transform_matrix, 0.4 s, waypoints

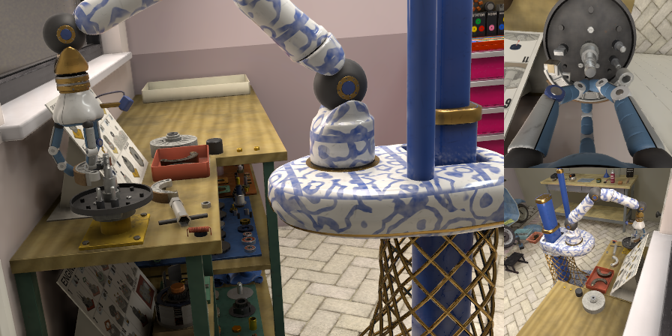R 579 118 939, -1 -1 -100, 44 90 -1, 10, tips 0 -4 146, 4 5 147, -27 13 145. Camera 325 1209 1225, -5 -96 -28, -99 8 -7
matrix: -0.896 0.445 -0.015 0.579 0.445 0.896 -0.005 0.118 0.011 -0.011 -1.000 0.939; gripper: 0.010; thumb: 0.000 -0.004 0.146; index: 0.004 0.005 0.147; middle: -0.027 0.013 0.145

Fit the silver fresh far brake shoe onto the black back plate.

matrix: -0.916 0.400 -0.042 0.579 0.401 0.916 -0.006 0.118 0.036 -0.022 -0.999 0.894; gripper: 0.022; thumb: 0.000 0.021 0.128; index: -0.027 -0.016 0.117; middle: 0.005 -0.003 0.128
